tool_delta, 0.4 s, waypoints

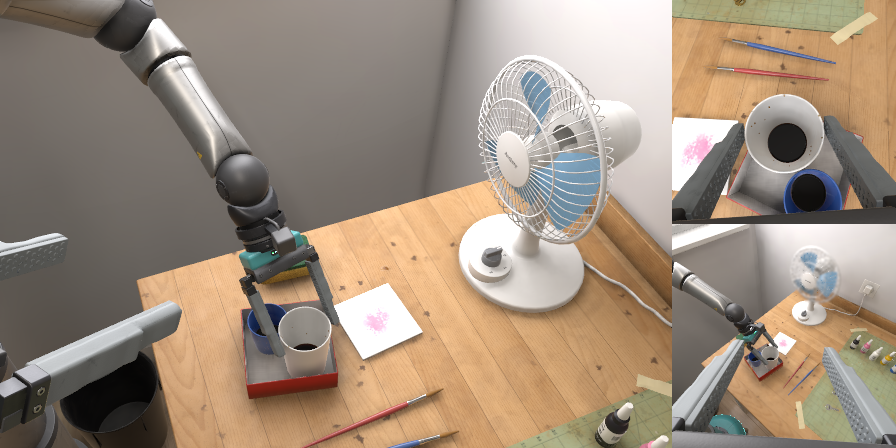R -134 312 231, 43 53 73, 85 4 -53, 80. L -31 778 500, 36 79 -50, -81 0 -58, 80. Camera 875, 1 74 67, 100 -2 0

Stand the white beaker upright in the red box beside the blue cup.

R500500500 L500498431
